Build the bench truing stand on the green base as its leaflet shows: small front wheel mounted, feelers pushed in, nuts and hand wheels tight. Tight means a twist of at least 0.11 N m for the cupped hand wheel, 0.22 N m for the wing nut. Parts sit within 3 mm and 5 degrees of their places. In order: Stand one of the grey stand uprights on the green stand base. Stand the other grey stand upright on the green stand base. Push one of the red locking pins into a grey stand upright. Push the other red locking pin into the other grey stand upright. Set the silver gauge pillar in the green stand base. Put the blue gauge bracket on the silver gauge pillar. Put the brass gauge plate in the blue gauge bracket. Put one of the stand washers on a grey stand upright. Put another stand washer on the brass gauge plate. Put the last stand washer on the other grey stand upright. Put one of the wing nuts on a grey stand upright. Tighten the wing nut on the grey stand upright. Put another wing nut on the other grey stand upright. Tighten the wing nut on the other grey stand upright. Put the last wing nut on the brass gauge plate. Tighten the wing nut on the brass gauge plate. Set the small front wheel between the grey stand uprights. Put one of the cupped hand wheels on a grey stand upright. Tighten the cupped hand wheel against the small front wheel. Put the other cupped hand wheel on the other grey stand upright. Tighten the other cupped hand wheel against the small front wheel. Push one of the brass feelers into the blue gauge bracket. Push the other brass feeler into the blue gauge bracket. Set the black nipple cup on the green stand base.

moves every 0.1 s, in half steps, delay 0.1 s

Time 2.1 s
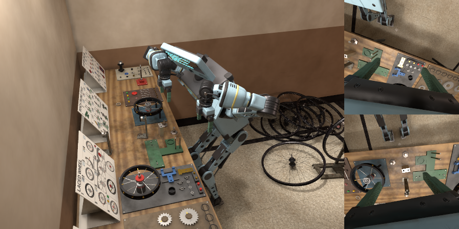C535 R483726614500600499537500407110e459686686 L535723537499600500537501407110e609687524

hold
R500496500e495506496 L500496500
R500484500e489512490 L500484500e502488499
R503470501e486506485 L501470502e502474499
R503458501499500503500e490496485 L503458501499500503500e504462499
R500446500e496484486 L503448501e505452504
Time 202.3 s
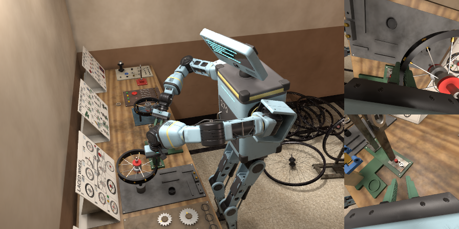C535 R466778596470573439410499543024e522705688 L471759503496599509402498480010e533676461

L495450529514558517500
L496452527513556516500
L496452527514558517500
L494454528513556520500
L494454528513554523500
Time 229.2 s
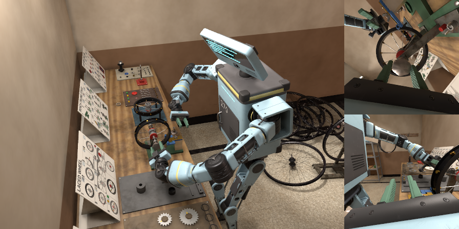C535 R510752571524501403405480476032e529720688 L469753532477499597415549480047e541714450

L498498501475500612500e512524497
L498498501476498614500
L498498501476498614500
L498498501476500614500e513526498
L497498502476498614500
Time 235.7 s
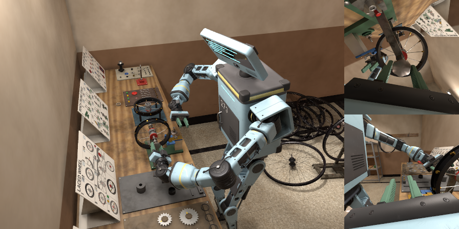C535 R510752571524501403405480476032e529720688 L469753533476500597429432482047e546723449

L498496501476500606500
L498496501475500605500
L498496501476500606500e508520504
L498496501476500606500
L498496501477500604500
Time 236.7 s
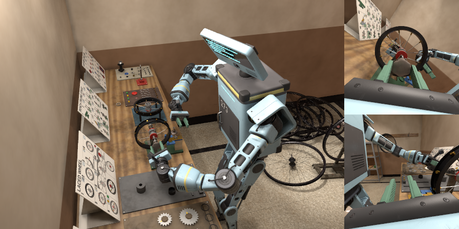C535 R510752571524501403405480476032e529720688 L469753533477500597591465522047e553738453

L496496501483498583500
L496496501488498555511
L496496501498498511500
L501504502509500466500
L503504501517500427500
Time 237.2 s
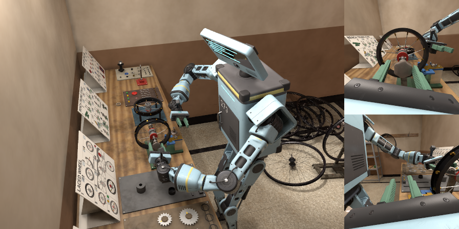C535 R510752571524501403405480476032e529720688 L469752533476500597594525523058e554741455

L502502499521500405500
L500500500525500395500e488472486
L500502500525500395500
L500498500525500395500
L500500500524500394500
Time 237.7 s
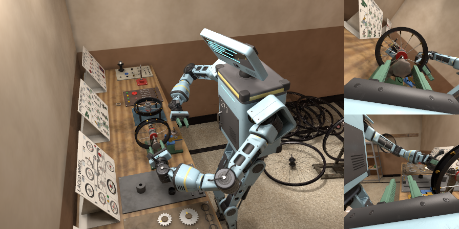C535 R510752571524501403405480476032e529720688 L469753533476499597585451520058e552736452

L500500500524500394500
L500500500523500396500e487468492
L500500500525500395500
L500498500524500394500
L503502501524502394500
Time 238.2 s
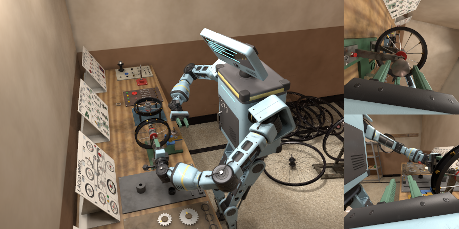C535 R510752571524501403405480476032e529720688 L469753533476499597494400498058e549729450

L500498500523502396500
L500500500524500394500
L501500502522500395500e484468498
L503500501523500396500
L500498500523500404500
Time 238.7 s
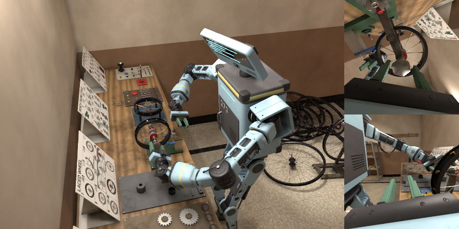C535 R510752571524501403405480476032e529720688 L469753533476499597419445479058e545721450

L500500500514500438500
hold
hold
hold
L499502498509500456500
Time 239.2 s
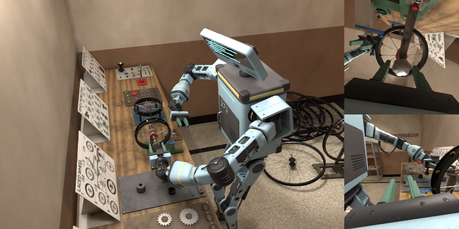C535 R510752571524501403405480476032e529720688 L469753533476499597403500476058e543718450

L499502498518502411500
L500500500522502395500e481468508
L500500500524500394500
L500500500522498395500
L502500499523500396500
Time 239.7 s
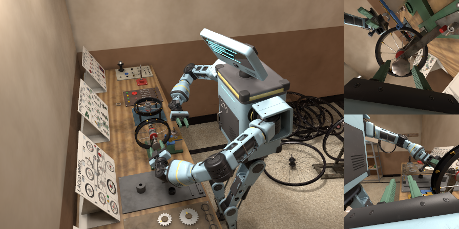C535 R510752571524501403405480476032e529720688 L469753533476500597428567483058e540713451

L502498499523500396500
L500500500521500398500e485474514
L499498503519500416500
L500500500513500444480
L500504500502500489500
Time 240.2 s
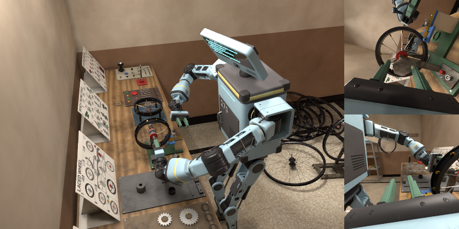C535 R510751571524501403405480476032e529720688 L469752533477500597511599503058e537707454

L500500500492500536500
L500500500483500573500
L500500500479500595500e508516490
L500500500477500604500
L498500501476500606500
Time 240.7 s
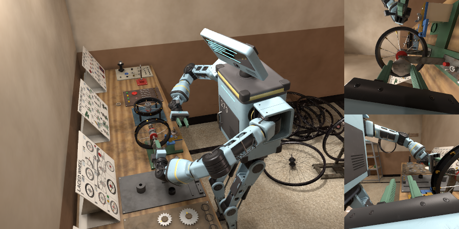C535 R510752571524501403405480476032e529720688 L469753533476500597474596494047e538709452

L498500501476500606500
L498500501478500605500
L498500501478500605500e511522498
L498500501478502605500
L498500501476502606500
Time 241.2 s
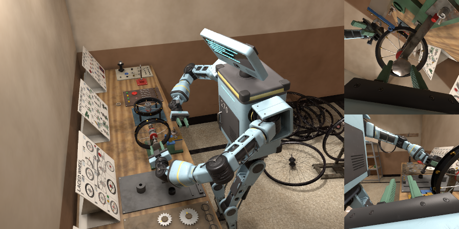C535 R510752571524501403405480476032e529720688 L469753533476500597410537478047e542716450

L498500501478500605500
L498500501478500605500
L496500501476500606500
L496500501476500606500e508522502
L496500501475500605500
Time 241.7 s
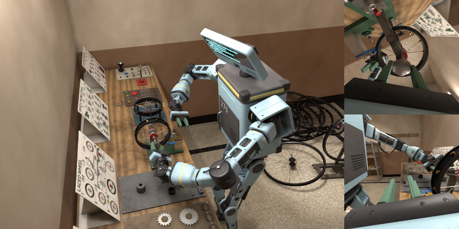C535 R510752571524501403405480476032e529720688 L469753533476499597422440481047e546724450

L496498501475500605500
L496498501476500606500
L496498501476500606500
L496498501476500606500
L494498502476500606500e508520509
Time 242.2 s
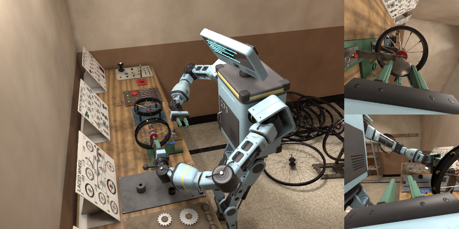C535 R510752571524501403405480476032e529720688 L470753533477500597518402504047e549731451

L494496502476500606500
L494496502476498606500
L494496502478498605500
L494496502478498605500
L494496502479498602500e508520512
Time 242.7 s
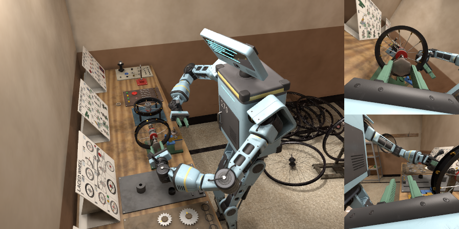C535 R510752571524501403405480476032e529720688 L470753533477500597587455521047e552738453

L494496499483498583500
L496496501490500557511
L496496501499500513500
L498498501509500466500
L500500500517498427500
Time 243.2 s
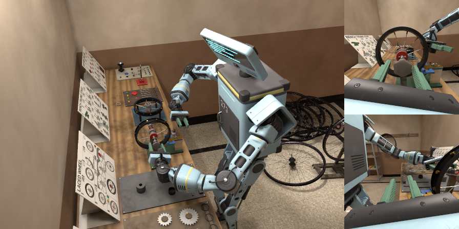C535 R510752571524501403405480476032e529720688 L469753533477500597594525522058e553741456

L501500502521500405500
L500500500523500396500
L500500500524500394500e488470486
L500500500524500394500
L500498500525500395500
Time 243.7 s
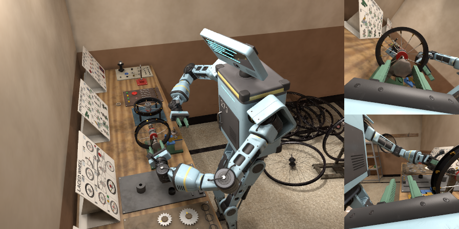C535 R510752571524501403405480476032e529720688 L469753533476500597579442519058e551736453

L500500500523500396500
L500500500522500402500
L500500500514500438500
L502502499505500478500
hold
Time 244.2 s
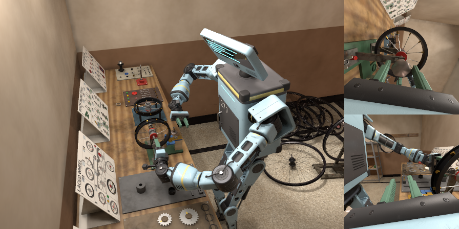C535 R510752571524501403405480476032e529720688 L469753533476499597508400501058e549730451

hold
L501498502509500456500e491482497
L501498502518500411500
L500498500523500396500
L501502502523500396500
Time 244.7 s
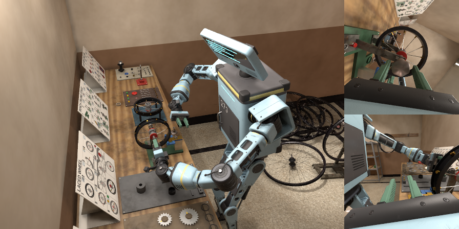C535 R510752571524501403405480476032e529720688 L469753533476500597474404493058e548727450

L501500502524500394500
L500498500524500394500
L500500500524500394500e482468502
L500500500523500396500
L500500500523500396500
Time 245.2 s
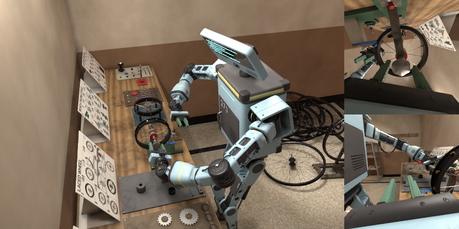C535 R510752571524501403405480476032e529720688 L469753534476499597410463478058e544720450

L500500500522500395500
L500500500522500395500
L500500500524500394500
L501502502525500395500e483472511
L500500500523500396500
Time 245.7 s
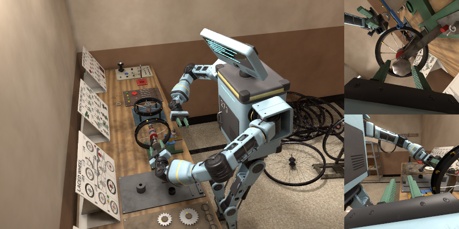C535 R510752571524501403405480476032e529720688 L469753534476500597422559481058e540713451

L500500500522500395500
L500500500521500398500
L502500499517500417500
L500500500513500444480
L501500502503500491500
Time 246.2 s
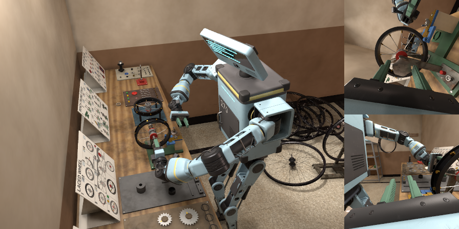C535 R510752571524501403405480476032e529720688 L469753533477500597511599503058e537707454

L500500500492500536500
L500498500485500572500
L500498500479500595500e509516492
L500498500478500605500
L498498501477500608500
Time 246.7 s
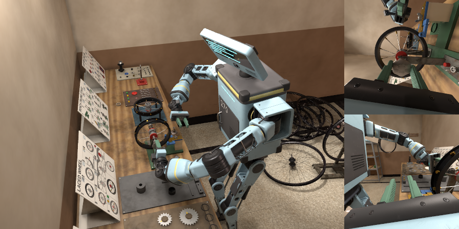C535 R510752571524501403405480476032e529720688 L469753534476500597474596494046e538709452

L498498501478502605500
L498498501478502605500e511522495
L498498501479500607500
L498498501479500607500
L498498501478502605500
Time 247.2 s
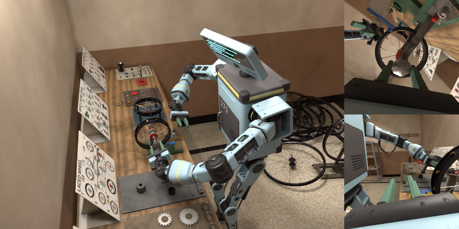C535 R510752571524501403405480476032e529720688 L469753534476500597407527477046e542716450

L498498501478502605500e510522501
L498498501478502605500
L498496501478502605500
L498496501477502608500
L497496499477502608500
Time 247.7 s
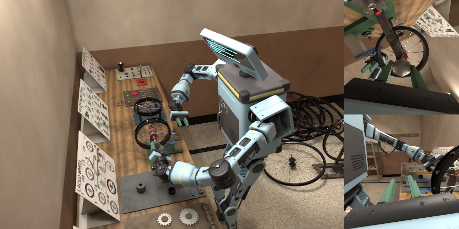C535 R510752571524501403405480476032e529720688 L469753534476500597422441481046e546723450

L497496499476500606500
L496496501478500605500e508522504
L496496501478500605500
L496496501478500605500
L496496501478500605500
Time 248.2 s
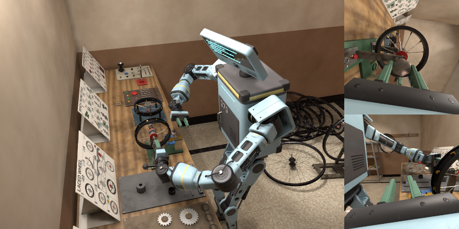C535 R510752571524501403405480476032e529720688 L469753534477500597519402504046e549730451

L496496501478500605500
L496494501477500608500e509522511
L496494501478500605500
L496494501478500605500
L496494501480500604500
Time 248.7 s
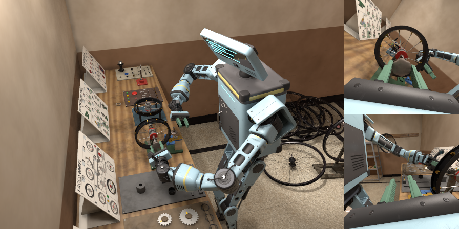C535 R510752571524501403405480476032e529720688 L469753534477501597587456521046e552737453

L496494501484500585500
L496494501490500557512
L496494501500500512500
L496496501509500473500e493488497
L501504502507502471500
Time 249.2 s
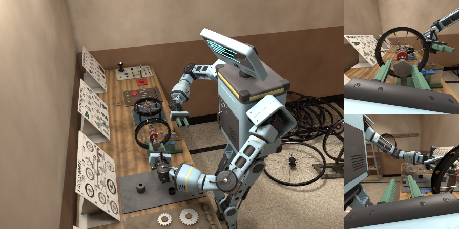C535 R510752571524501403405480476032e529720688 L469752534476500597594526523058e554742456

hold
L501500502501500497500
hold
hold
hold
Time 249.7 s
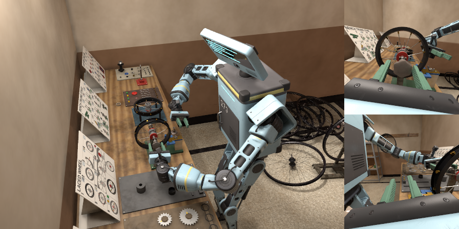C535 R510752571524501403405480476032e529720688 L469753534476500597596512523058e553740455

L502500499510500457500
L502500499521500412500
L502500499525500395500
L500500500524500394500
L500500500524500394500e487470487
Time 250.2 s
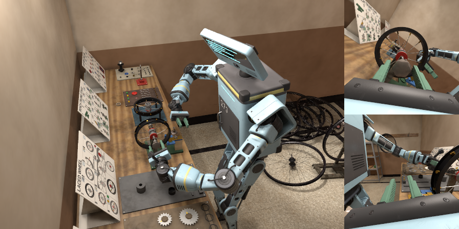C535 R510752571524501403405480476032e529720688 L469753534476499597589460521058e552738454

L500498500524500394500
L500500500524500394500
L500500500524500394500
L502500499524500394500
L502500499523500396500
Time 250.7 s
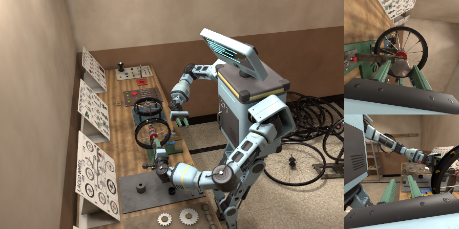C535 R510752571524501403405480476032e529720688 L469753534476499597513401503058e549730451

L500500500525500395500e483468497
L500500500525500395500
L500500500523502396500
L500500500522502395500
L500500500522500395500
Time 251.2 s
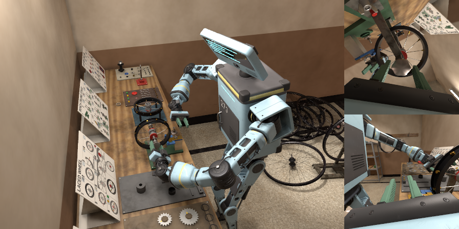C535 R510752571524501403405480476032e529720688 L469753534476499597419445480058e545723450

L501500502523500396500
L501500502524500394500
L500500500524500394500e483470507
L500500500525500395500
L500500500525500395500
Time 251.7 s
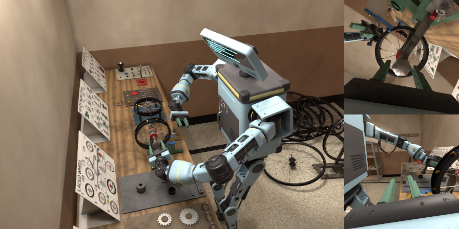C535 R510752571524501403405480476032e529720688 L469753534476499597408532477058e542716451

L502500499524502394500
L500500500524502394500
L500500500524500394500e483472511
L501500502521500398500
L500500500517500417500
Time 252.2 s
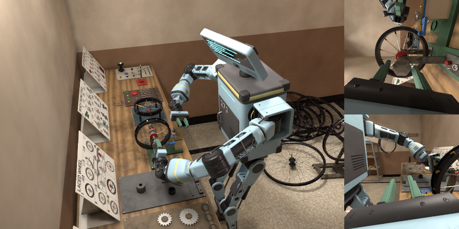C535 R510752571524501403405480476032e529720688 L469753534476499597488599498058e538709453

L500500500513500444480
L500500500502500489500
L500500500491500534500
L500498500484500570500
L500498500480500594500
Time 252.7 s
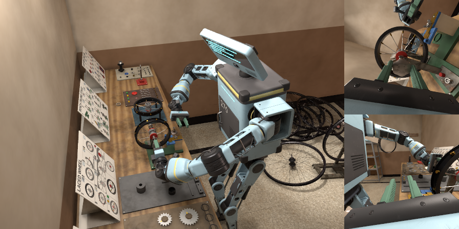C535 R510752571524501403405480476032e529720688 L469753534476499597509600503046e537707454

L500498500477500604500e510518493
L500498500477500604500
L498498501477500604500
L498498501478500605500
L498498501477500604500
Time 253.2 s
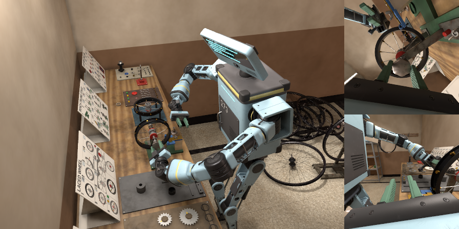C535 R510752571524501403405480476032e529720688 L469753534476500597426565482046e540713451

L498498501477500604500e511522495
L498498501479500602500
L498496501479500602500
L498496501479500602500
L498496501479500602500
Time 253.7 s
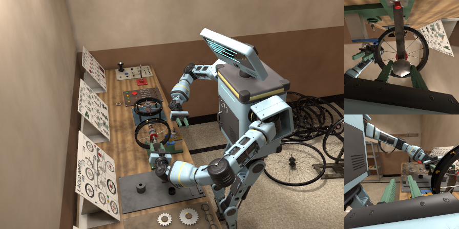C535 R510752571524501403405480476032e529720688 L469753534476500597410463477046e544720450

L498496501478500605500e508522502
L498496501477500604500
L498496501477500604500
L497496499478500598500
L497496499482500581500
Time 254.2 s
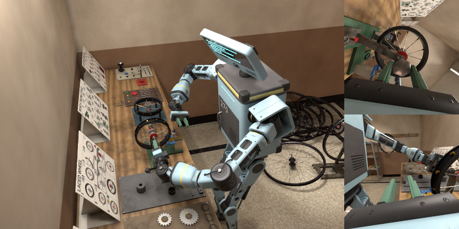C535 R510752571524501403405480476032e529720688 L469753534476499597482402495046e547727450

L497496499488500555512
L497496499498500511500
L500500500505500475500
L501504502506500472500
hold
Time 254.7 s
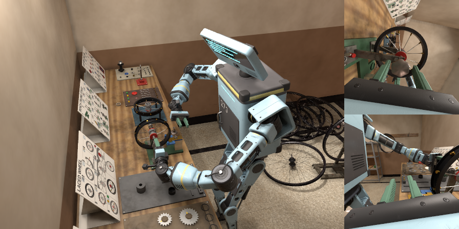C535 R510752571524501403405480476032e529720688 L469753534476499597502400500058e548730451

hold
hold
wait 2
L500502500509500458500
L500502500519500416500e488474496
L500502500522500402500
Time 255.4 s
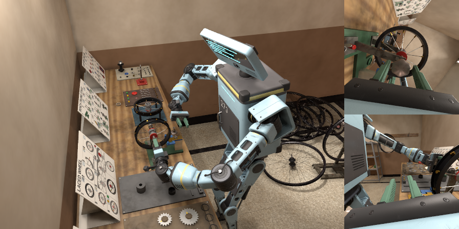C535 R510752571524501403405480476032e529720688 L469753534476499597479402494058e548729451

L500500500522500402500
L500500500522500402500
L500500500522500402500
L503500501522500402500
L502500499521500400500e485470503
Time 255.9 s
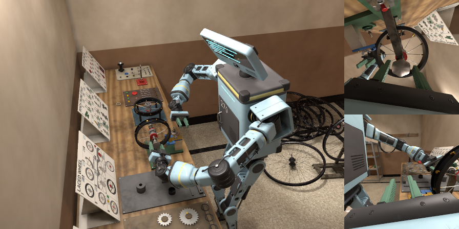C535 R510752571524501403405480476032e529720688 L469753534476499597411461477058e544722450

L500500500521500400500
L500500500522500406500
L500502500519500423500
L500498500512500445500
L500498500506500470500
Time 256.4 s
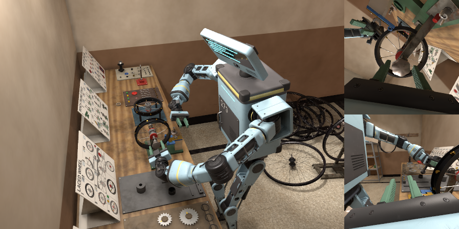C535 R510752571524501403405480476032e529720688 L469753534476499597412543478058e542716451

hold
hold
hold
L499498503496502512460
L499498503493502526460
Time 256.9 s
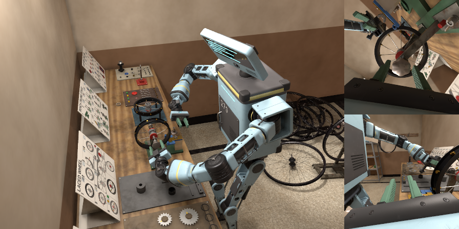C535 R510752571524501403405480476032e529720688 L469753534476499597416551479058e541715451

L500498500492502539460e500504500
L499500498490500550460
L499500498489500553490
L499500498487500554490
L499500498488500555490
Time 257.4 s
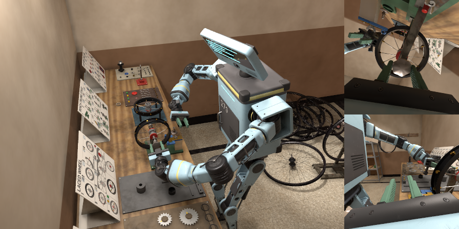C535 R510752571524501403405480476032e529720688 L469753535477500597403510477046e542717451

L499500498488500555500
L499500498488500555500
L499500498489500553500
L496500498489500553500e503508501
L496500498488500555500
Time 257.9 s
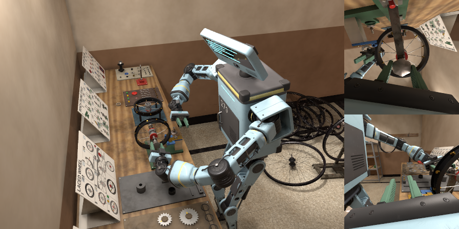C535 R510752571524501403405480476032e529720688 L469753535476500597412458478046e544721450

L496500498488500555500
L496500498489500553500
L496500498489500553500
L496498498488500555500
L496498498488500555500
